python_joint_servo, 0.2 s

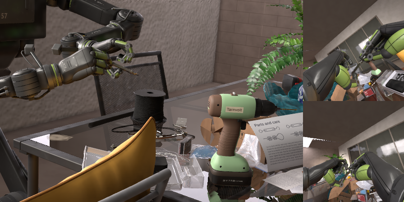R joints 23 18 -16 88 119 -39 -41, 537 -49 246, 17 97 -20, 69 3 72, 0, tips 16 46 123, 25 51 126, 5 45 122, -11 43 56, -22 42 51. L joints 72 19 -99 105 -20 -94 104, 557 13 227, 81 1 -59, -59 -10 -80, 17, tips 17 -25 106, 17 -69 108, 6 -44 74, -10 -40 66, -22 -39 59. Torso joints 367. Camera 1436 -1062 481, -57 78 -24, 80 60 7
right.servo_j([0.399, 0.306, -0.274, 1.531, 2.073, -0.678, -0.713])
right.gripper.move(0.000)
right.move_thumb(0.016, 0.046, 0.123)
right.move_index(0.025, 0.051, 0.126)
right.move_middle(0.005, 0.045, 0.122)
right.move_ring(-0.011, 0.043, 0.056)
right.move_little(-0.022, 0.042, 0.051)
left.servo_j([1.255, 0.328, -1.735, 1.838, -0.353, -1.637, 1.814])
left.gripper.move(0.017)
left.move_thumb(0.017, -0.025, 0.106)
left.move_index(0.017, -0.069, 0.108)
left.move_middle(0.006, -0.044, 0.074)
left.move_ring(-0.010, -0.040, 0.066)
left.move_little(-0.022, -0.039, 0.059)
torso.move(0.367)

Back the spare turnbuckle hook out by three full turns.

right.servo_j([0.401, 0.308, -0.275, 1.534, 2.072, -0.675, -0.708])
right.move_thumb(0.018, 0.061, 0.116)
right.move_index(0.021, 0.039, 0.121)
right.move_middle(0.005, 0.041, 0.120)
right.move_little(-0.021, 0.041, 0.051)
left.servo_j([1.181, 0.261, -1.823, 1.694, -0.664, -1.750, 1.993])
left.gripper.move(0.016)
left.move_index(0.018, -0.069, 0.108)
left.move_ring(-0.010, -0.040, 0.065)
left.move_little(-0.021, -0.039, 0.060)
torso.move(0.365)
